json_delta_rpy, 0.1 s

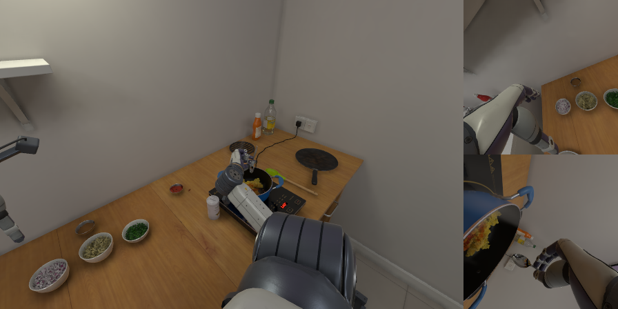R 311 -695 1045, -46 -86 -22, 88 -47 3, 2, tips 15 39 125, 24 55 125, 6 55 126, -11 43 57, -22 41 52. L 619 -83 1167, 0 0 -100, -100 0 0, 96, tips 15 12 123, 21 -106 124, 4 -106 125, -13 -107 122, -28 -104 102. Base. Head -63 33. Camera 90 -79 1499, 38 -75 -55, -89 -46 0

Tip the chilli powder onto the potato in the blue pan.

{"right": {"position": {"x": 13.8, "y": 2.2, "z": 1.8}, "rotation": {"roll": 1.5, "pitch": -0.9, "yaw": 0.0}, "grip": 0.00}}
